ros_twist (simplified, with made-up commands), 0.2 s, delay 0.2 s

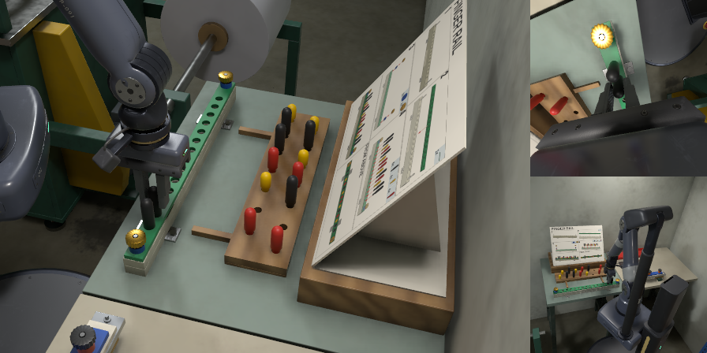R 356 -114 79, 0 -1 -100, -92 40 0, 20. Base. Camera 389 -804 745, 15 72 -67, 99 -16 4

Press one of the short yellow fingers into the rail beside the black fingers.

twist: {linear: {x: -0.003, y: -0.002, z: 0.019}, angular: {x: 0.00, y: 0.00, z: 0.00}}
gripper: {position: 0.032}
cmd_vel: {linear: {x: 0.000, y: 0.000}, angular: {z: 0.00}}
